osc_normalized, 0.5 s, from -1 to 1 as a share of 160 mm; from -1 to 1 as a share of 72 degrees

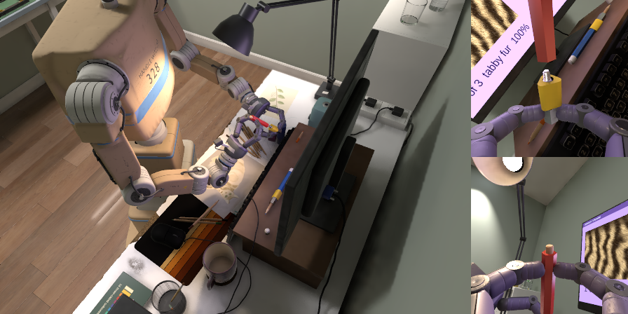R 396 -83 270, 56 47 68, 52 -84 15, 7, tips 0 -13 129, 0 11 130. L 476 -58 178, 62 -78 -13, -60 -35 -72, 9, tips 0 14 130, 0 -11 131. Base. Camera 373 -811 1020, -4 61 -79, 100 3 -3

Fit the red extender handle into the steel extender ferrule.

[0.041, 0.006, -0.041, 0.009, -0.011, 0.004, 1.00, 0.000, 0.000, 0.000, 0.000, 0.000, -0.006, 0.000, 0.000, 0.000, 0.000, 0.000, 0.000, 1.00, 0.000, 0.000, 0.000, 0.000, 0.000, 0.000, 0.000, 0.000, 0.000]
